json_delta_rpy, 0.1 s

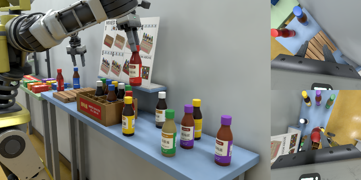R 367 -305 331, 13 -23 -97, -87 -49 0, 28. L 486 412 188, 21 14 -97, 57 -82 0, 50. Base. Camera -213 -1031 390, 61 76 -23, 78 -62 0

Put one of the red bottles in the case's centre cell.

{"right": {"position": {"x": 1.9, "y": 23.1, "z": 0.0}, "grip": 0.16}, "left": {"position": {"x": 5.2, "y": 22.5, "z": -0.5}, "rotation": {"roll": -0.1, "pitch": 0.1, "yaw": 1.9}}}
